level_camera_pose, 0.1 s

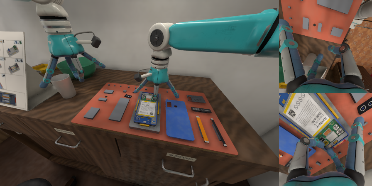R 68 246 315, 0 100 0, 20 0 98, 13, tips 0 -13 111, 87 0 116, 0 14 111, -88 0 115. L -209 149 290, 0 100 -1, 75 -1 -67, 22, tips 0 17 123, 96 0 109, 0 -18 123, -92 0 112. Base. Camera 291, 0 60 80, 100 0 0
R517562329500600500520500598013t500500500i500500500m500500500r500500500 L448537323500600499575499433022t500500500i500500500m500500500r500500500 B500500500

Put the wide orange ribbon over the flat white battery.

R517559329500600500520500598013i507500494m500499500r494500496 Li499500500r496500496
